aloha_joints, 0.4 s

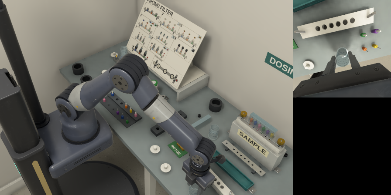R joints 68 51 72 0 57 -68, 260 -490 847, 0 0 -100, 1 -100 0, 40. Torso joints 472. Base. Camera -233 -850 1892, 43 57 -70, 79 -61 -1
[1.183, 0.890, 1.258, -0.002, 0.996, -1.190, 0.37, 0.472, 0.000, 0.000, 0.000]

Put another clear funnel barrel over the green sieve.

[1.183, 0.881, 1.259, -0.002, 1.004, -1.191, 0.32, 0.472, 0.000, 0.000, 0.000]
